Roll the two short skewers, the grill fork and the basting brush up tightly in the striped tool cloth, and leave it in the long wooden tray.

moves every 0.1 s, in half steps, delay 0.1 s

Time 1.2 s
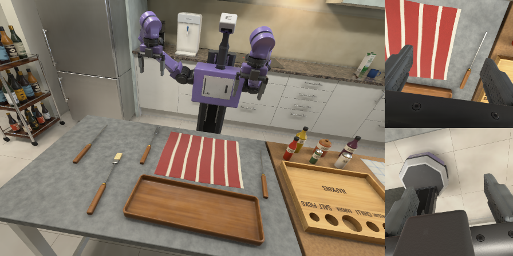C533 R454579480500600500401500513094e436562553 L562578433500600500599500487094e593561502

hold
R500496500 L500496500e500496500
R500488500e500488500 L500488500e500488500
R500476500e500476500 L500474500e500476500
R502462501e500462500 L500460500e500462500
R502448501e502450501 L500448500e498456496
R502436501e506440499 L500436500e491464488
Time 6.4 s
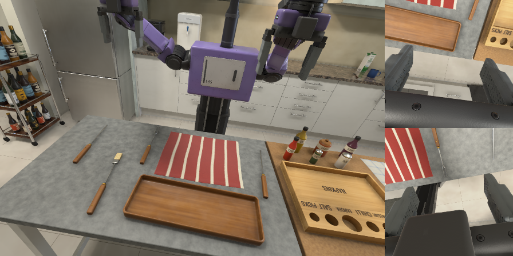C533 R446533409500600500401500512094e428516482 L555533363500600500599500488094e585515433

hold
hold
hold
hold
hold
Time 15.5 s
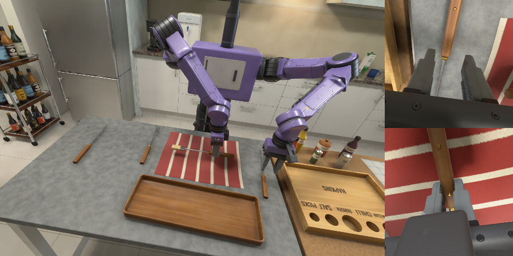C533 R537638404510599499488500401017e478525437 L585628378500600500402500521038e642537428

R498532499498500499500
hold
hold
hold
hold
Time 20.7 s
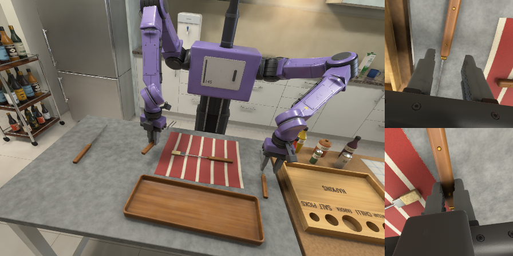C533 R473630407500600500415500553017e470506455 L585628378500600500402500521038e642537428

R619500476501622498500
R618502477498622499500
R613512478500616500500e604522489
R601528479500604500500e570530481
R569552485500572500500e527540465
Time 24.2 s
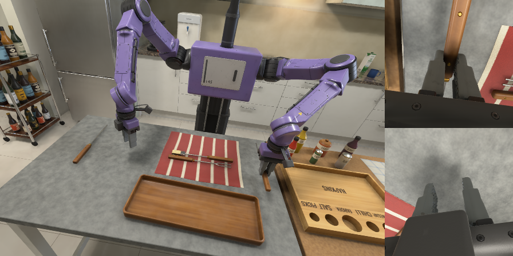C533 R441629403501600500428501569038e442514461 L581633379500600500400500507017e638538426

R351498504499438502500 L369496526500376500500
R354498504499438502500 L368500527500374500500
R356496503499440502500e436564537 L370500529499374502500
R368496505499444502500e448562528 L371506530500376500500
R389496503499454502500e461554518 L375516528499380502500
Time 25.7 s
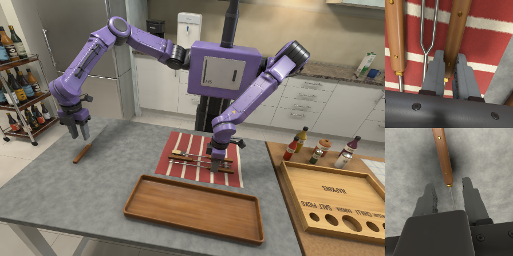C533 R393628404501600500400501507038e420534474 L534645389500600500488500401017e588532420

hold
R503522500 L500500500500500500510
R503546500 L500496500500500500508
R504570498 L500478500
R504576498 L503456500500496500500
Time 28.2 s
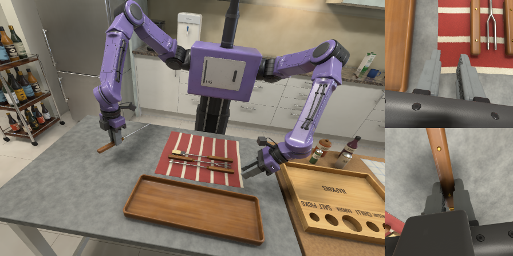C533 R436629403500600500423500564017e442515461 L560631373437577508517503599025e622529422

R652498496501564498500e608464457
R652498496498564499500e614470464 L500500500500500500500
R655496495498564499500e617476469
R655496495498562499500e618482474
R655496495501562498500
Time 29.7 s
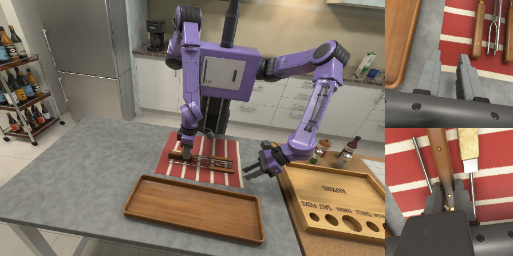C533 R505640401500600500512500599017e495515446 L560631373436577508512500599025e622529422

hold
R500500500
R498500499500500500510
R500498500500500500508
hold
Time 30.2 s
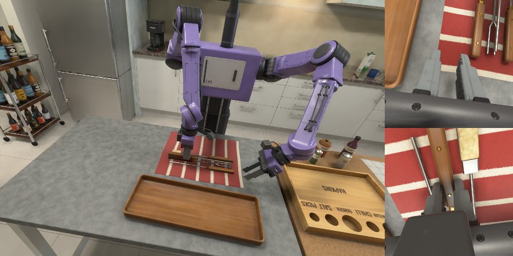C533 R505640401500600500512500599025e495515446 L560631373436577508512500599025e622529422

hold
R500496500
R498480499
R496458499500500497500
R480436490499500489500e438462525
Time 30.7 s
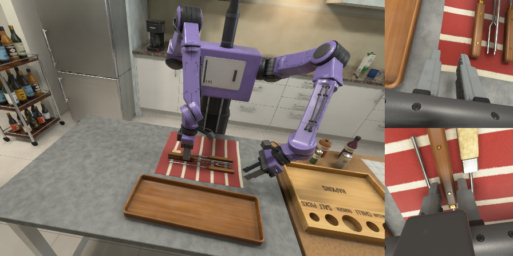C533 R505638400500600500512500599025e495513447 L560631373436577508512500599025e622529422

R460428480498500473500e383466521
R430450459495500454500e310498508
R404480444493500434500e260546500
R387508436493500424500e241600506
R381516434491500423500
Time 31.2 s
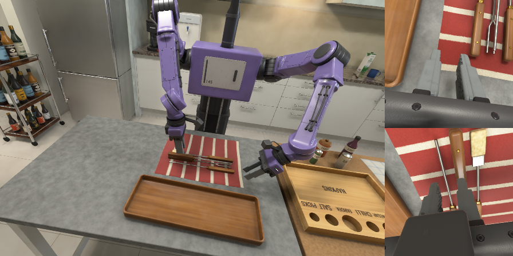C533 R496628395523597497511500599025e468511449 L561631373436577508512500599025e622529422

R397514447491502436500
R420508459492502451500
R454502478495502471500
hold
R495500496
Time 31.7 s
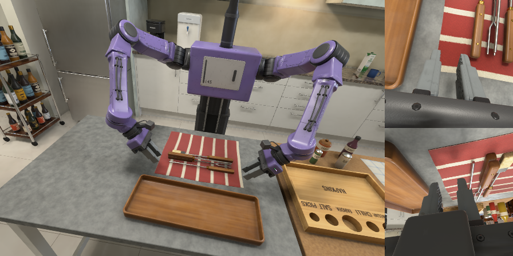C533 R476630384563577493512500599025e433535453 L560631373436577508512500599025e622529422

hold
hold
R510524503 L495524504
R519548505 L491548508
R524564505 L490564510
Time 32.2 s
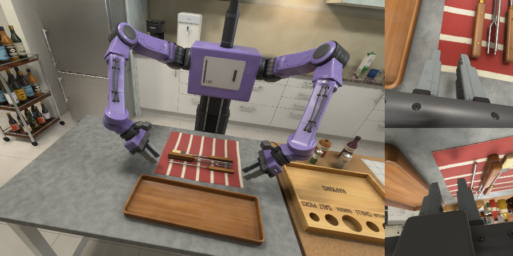C533 R476632384564576492512500599025e432537453 L560632373436577508512500599025e622530422

R520560503 L492560507
R512550501 L495550504
R506538502 L498538503
R502522504 L499522504
R502510504500500500489 L499510504500500500489
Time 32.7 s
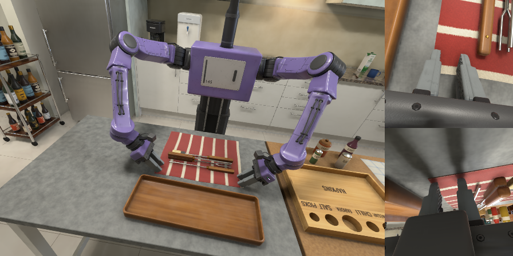C533 R479643384564576492512500599025e434544449 L559643374436577508512500599025e621538418

R501506508 L501508508
R501506508502500501490 L503508510500500500493
R501506511 L503508512
R500506513 L502508514501500498495
R501506511500500500493 L501508511
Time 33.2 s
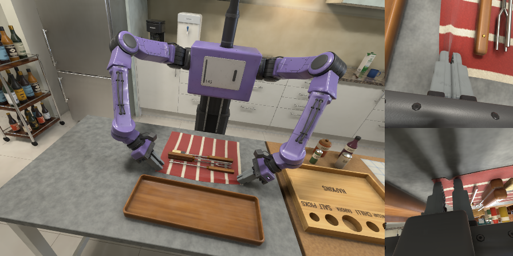C533 R479643386564576492512500599015e433543449 L559643376436576507512501599002e622538418

R500506507500500500493 L501508508
R499506504502500501495 L501508506
R499506504 L501508506
R500506503502500501500
hold
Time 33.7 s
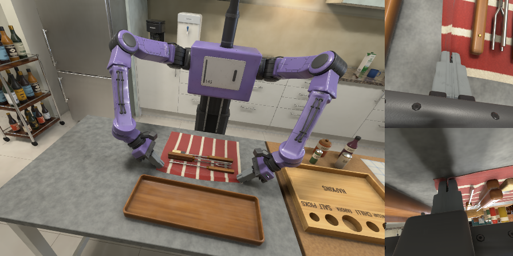C533 R480643387564576492512500599001e433543450 L559644377436576507512500599002e622537419

hold
R499506502
hold
R499502502 L502504504
R500484507 L503486510
R501460516 L503462515
R502436524500498500500 L502438524499502502500
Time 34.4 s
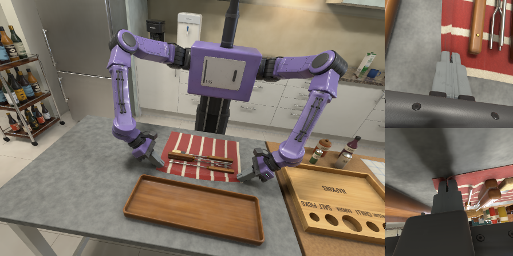C533 R480643388564576492512500599001e432542450 L559643378436577508512500599002e622537419

R503426535497496500500 L504426534496504502500
R505430549492490501500 L505430549492510501500
R507440560489486501500e474454563 L507440560489514501500
R508454569483478502500 L508452569484520501500
R508468574479472501500 L508466574480528503500
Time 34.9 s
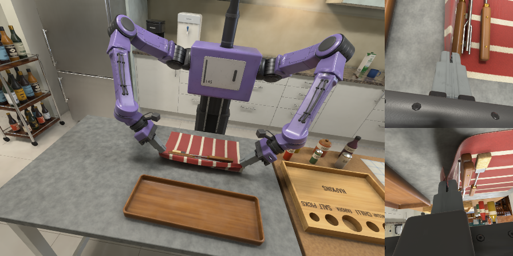C533 R480628397564576492507505600001e429531460 L560629387436577507517505598002e626524427

R510492576470464503500 L510490576470538503500
R511516571465456503500 L508516572464546505500
R508538559462454504500 L506538558462546506500
R504550544463456502500 L504550544466542509500
R503554532468464498500 L505554529470536510500
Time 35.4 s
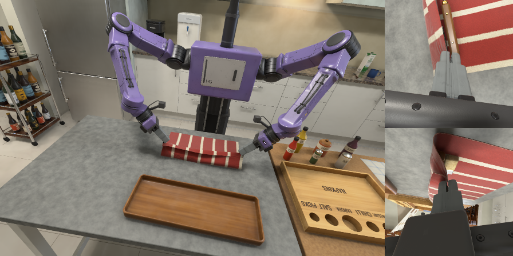C533 R482629412565576492478528593001e422530472 L562630402436576508544528585002e636522433

R503550522474470498523 L505552524476530509522
R502534517484482498500 L504536518484520505500
R499516514 L505516514493508502500
R484492518508510496500 L520492513509490502500
R469478527523524493500 L537476518523474503500
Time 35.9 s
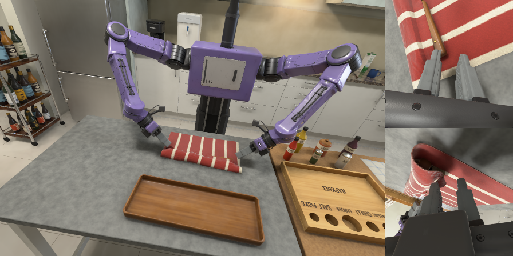C533 R482637417567574492465541584024e417539475 L563637406433574508554541574024e643531432

R465468552538540494500 L544468544537460498500
R476470580546544495500e504448561 L541470574545456494500
R500478611549534502500e516434548 L523478608548476486500
R517488626548516504500 L506488628547502485500
R528496617539498505500 L490496621539524489500
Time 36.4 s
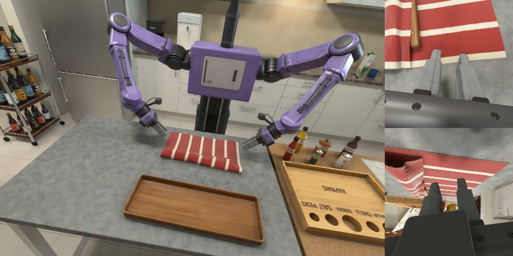C533 R478632431567574495488517598024e417531485 L570632420434574513537517591024e646523440

R526502591530488503500 L486504597530532493500
R520504556517488501500 L488504559518526499500
L495502529
R503500510503496500500
hold
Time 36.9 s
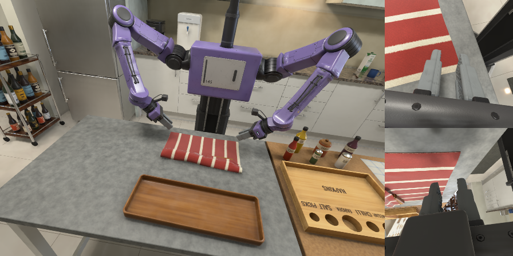C533 R483632446566574511483501599024e421524484 L568632435441572536552500586024e637519436

hold
R512522501500510503500 L493522502500490497500
R520542503500520503500 L490544507498482496500
R524556505500524503500 L490556510498478493500
R518552503500522503500 L494552508496482495500
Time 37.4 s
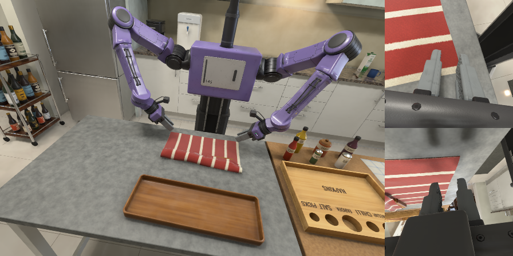C533 R485636447566575507489500599024e421525482 L567636436439573532546500589024e638522434

R512544501 L496542505498488496500
R504534501499506502500 L498534503
R501522498 L498522499
R498510496499500502490 L499510494500498500490
R499506492 L499508492498494499500
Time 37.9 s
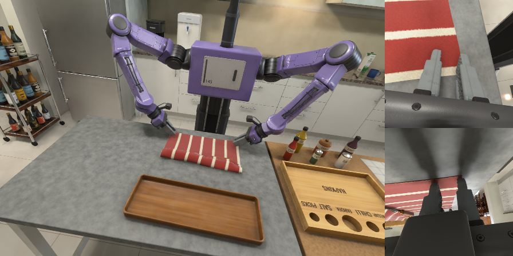C533 R487643447565576502497500600014e419532479 L566643437439574527540500592022e640529430

R497506488502502501493 L500508487500490497490
R497506485502506501500 L499508484500490497493
R497506485502510501495 L498508483500494497494
R497506488499510502500 L498508486500492497500
R499506489 L499508489498490496500
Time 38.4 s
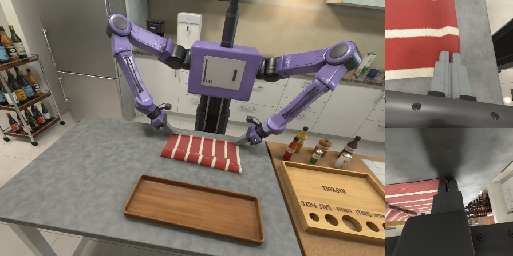C533 R487643445565576500500500600002e419532478 L566643436438575524536500593004e641530431

R497506490 L500508490
R497506490 L500508490
hold
hold
hold
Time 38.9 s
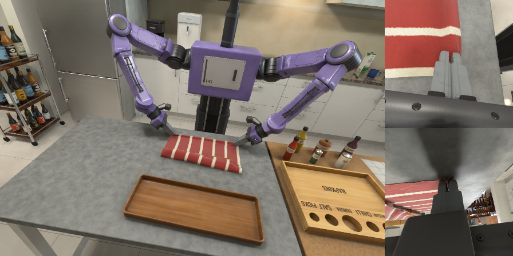C533 R487643444565576499502500600002e419532479 L566643435438575521532500595004e641530431

R495484484 L499484482
R494460468e511470511 L497462468498498499500
R494432452502502501500e519452517 L493432450500496500495
R493416444503504500500 L494416442501492498500
R491408430504510501500 L492408428504486498500
R490406414506516499500 L490408414505476496500
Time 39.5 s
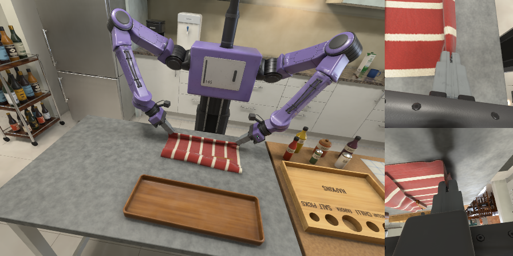C533 R485635437565576498503500600002e421526481 L565635427438576520530500595001e638521436

R488410397508520499500 L487412399508468496500
R488418390511524499500 L485418391510464497500
R488440385514528498500 L485440385514462498500
R487468382517530498500e526502439 L486468381518462496500
R486502381520532497500e524524420 L486502381522464497500
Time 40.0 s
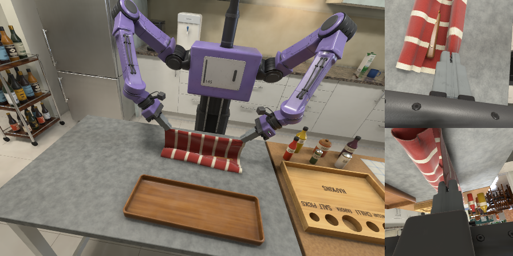C533 R483616417564577494517493598002e429517478 L562616407436576511509493599001e630509442

R484530382522532497500 L486528383524466495500
R486550393525532497500 L486548396524468498500
R489560409525530497500 L489560409522470497500
R492568426522530497500 L492568426522472497500
R493574440520528497500 L495574438520474497500
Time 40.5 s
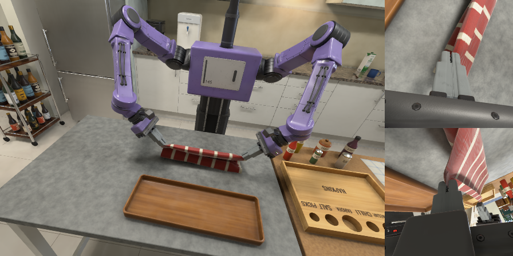C533 R480622391565576493540474588002e436526456 L559623381436577508482474595001e617520427

R492578451516524499500 L495576451517478498500
R492578461513516500500 L496576462511484499500
R495568476504506501500 L498568476503494500500
R499556492494496501522 L502556491494504501523
R498534499492492501500 L501534498
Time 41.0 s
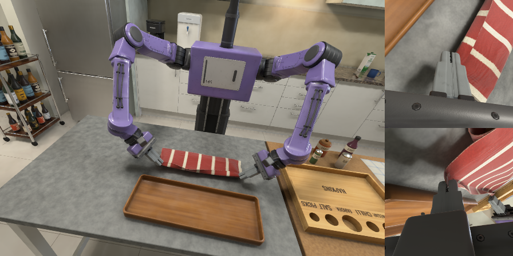C533 R479636382565576493550465579002e439537447 L558637373436577509470465589001e614532420

R494516501493494502500 L503514500493506500500
R480490500491490506500 L516488495490510497500
R468470506486482512500 L531470499483518492500
R468452526481470528500 L537452518477530477500
R483446552482462547500 L529446547470538460500
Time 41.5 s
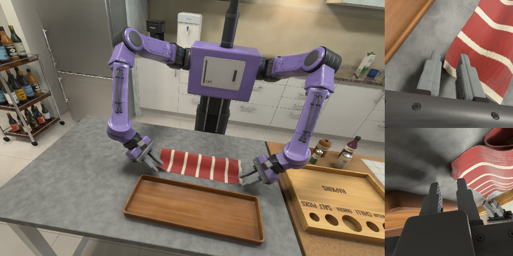C533 R476639382563577492545472585024e438538447 L560639371438578508476472593024e615533419

R510456586483454565500 L510456586468546440500
R529472607487450576540 L496472610468550430540
R533490608491454571540e651384517 L488490611477546432540
R528500589496464558540e641420513 L491500591484538445540
R516504555500478536520e592458508 L495506556492522464527
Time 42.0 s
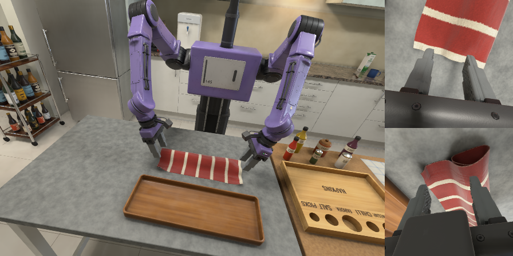C533 R478631398526596497521497598064e457513452 L562631388474597503502498600057e593511434

hold
hold
hold
hold
hold
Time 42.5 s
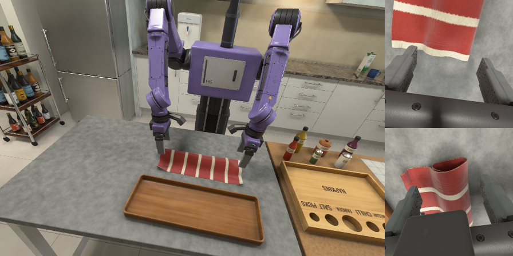C533 R480632405511599499512500599084e469508453 L562632395490599501512500599084e580509441

hold
R500518503500498500500 L500518503
R499536502 L502536507
R499554502 L504554508500498500500
R499558502500498500500 L504558508
